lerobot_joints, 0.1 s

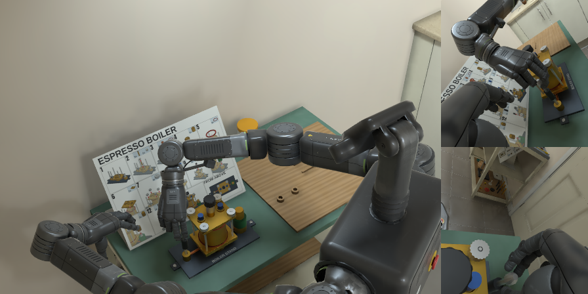R joints 80 2 -78 40 111 -86 -88, 529 30 136, 0 0 -100, -55 84 0, 19, tips 15 30 124, 24 64 125, 6 64 125, -10 40 66, -22 39 59. L joints 78 23 -45 31 104 -98 -88, 597 195 208, -3 -28 -96, 10 95 -28, 96, tips 15 12 123, 21 -106 124, 4 -106 125, -13 -107 122, -28 -104 102. Torso joints 291. Base. Camera -147 727 1281, 45 -60 -66, -83 -56 -6
{"right_j1.pos": 80.5, "right_j2.pos": 2.3, "right_j3.pos": -78.0, "right_j4.pos": 40.4, "right_j5.pos": 110.7, "right_j6.pos": -86.3, "right_j7.pos": -88.1, "right_grip.pos": 20, "right_thumb_x.pos": 15.1, "right_thumb_y.pos": 29.9, "right_thumb_z.pos": 124.3, "right_index_x.pos": 23.9, "right_index_y.pos": 63.6, "right_index_z.pos": 125.3, "right_middle_x.pos": 6.4, "right_middle_y.pos": 64.1, "right_middle_z.pos": 125.5, "right_ring_x.pos": -9.9, "right_ring_y.pos": 40.0, "right_ring_z.pos": 65.7, "right_little_x.pos": -21.7, "right_little_y.pos": 39.5, "right_little_z.pos": 59.3, "left_j1.pos": 77.5, "left_j2.pos": 22.6, "left_j3.pos": -45.4, "left_j4.pos": 31.5, "left_j5.pos": 103.6, "left_j6.pos": -98.1, "left_j7.pos": -87.5, "left_grip.pos": 100, "left_thumb_x.pos": 15.0, "left_thumb_y.pos": 12.0, "left_thumb_z.pos": 123.1, "left_index_x.pos": 21.1, "left_index_y.pos": -105.7, "left_index_z.pos": 124.2, "left_middle_x.pos": 4.0, "left_middle_y.pos": -106.2, "left_middle_z.pos": 125.3, "left_ring_x.pos": -12.5, "left_ring_y.pos": -106.9, "left_ring_z.pos": 121.5, "left_little_x.pos": -28.1, "left_little_y.pos": -104.4, "left_little_z.pos": 102.2, "t1.pos": 291.2, "forward.pos": 0.0, "left.pos": 0.0, "turn_left.pos": 0.0}

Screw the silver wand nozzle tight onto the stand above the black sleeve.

{"right_j1.pos": 80.5, "right_j2.pos": 2.5, "right_j3.pos": -78.0, "right_j4.pos": 40.8, "right_j5.pos": 110.6, "right_j6.pos": -86.1, "right_j7.pos": -87.7, "right_grip.pos": 11, "right_thumb_x.pos": 15.1, "right_thumb_y.pos": 34.4, "right_thumb_z.pos": 124.3, "right_index_x.pos": 23.9, "right_index_y.pos": 59.1, "right_index_z.pos": 125.3, "right_middle_x.pos": 6.4, "right_middle_y.pos": 59.1, "right_middle_z.pos": 125.5, "right_ring_x.pos": -10.0, "right_ring_y.pos": 40.0, "right_ring_z.pos": 65.6, "right_little_x.pos": -21.4, "right_little_y.pos": 39.5, "right_little_z.pos": 59.3, "left_j1.pos": 77.5, "left_j2.pos": 22.7, "left_j3.pos": -45.4, "left_j4.pos": 31.5, "left_j5.pos": 103.6, "left_j6.pos": -98.1, "left_j7.pos": -87.5, "left_grip.pos": 100, "left_thumb_x.pos": 15.0, "left_thumb_y.pos": 12.0, "left_thumb_z.pos": 123.1, "left_index_x.pos": 21.1, "left_index_y.pos": -105.7, "left_index_z.pos": 124.2, "left_middle_x.pos": 4.0, "left_middle_y.pos": -106.2, "left_middle_z.pos": 125.3, "left_ring_x.pos": -12.5, "left_ring_y.pos": -106.9, "left_ring_z.pos": 121.5, "left_little_x.pos": -28.1, "left_little_y.pos": -104.4, "left_little_z.pos": 102.2, "t1.pos": 291.2, "forward.pos": 0.0, "left.pos": 0.1, "turn_left.pos": 0.0}
